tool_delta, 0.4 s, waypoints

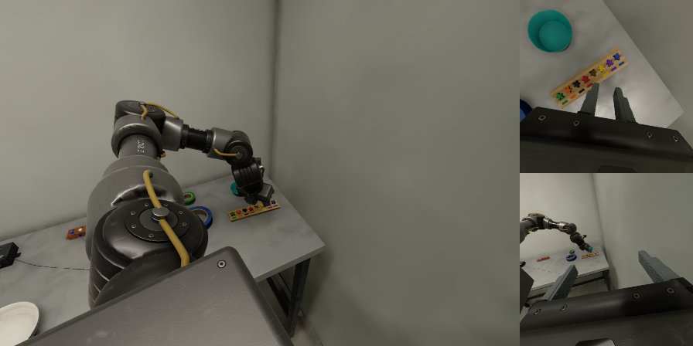R 357 229 39, -23 20 95, 96 -8 26, 110. L 2 591 615, 18 91 38, 90 0 -43, 27. Camera 675, 0 60 80, 100 0 0

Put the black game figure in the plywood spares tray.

R500500500 L482507461505500488541
